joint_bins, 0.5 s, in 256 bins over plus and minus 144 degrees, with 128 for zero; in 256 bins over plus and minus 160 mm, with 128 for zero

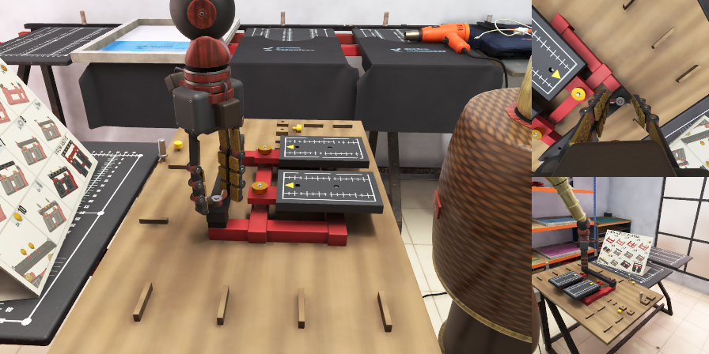R joints -18 20 36 88 0 35 -132, 571 175 98, 0 0 -100, 50 86 0, 49. Torso joints 261. Camera 370 729 461, 18 -85 -50, -98 -21 -1

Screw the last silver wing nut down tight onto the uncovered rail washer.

128 128 128 128 128 128 100 18 128
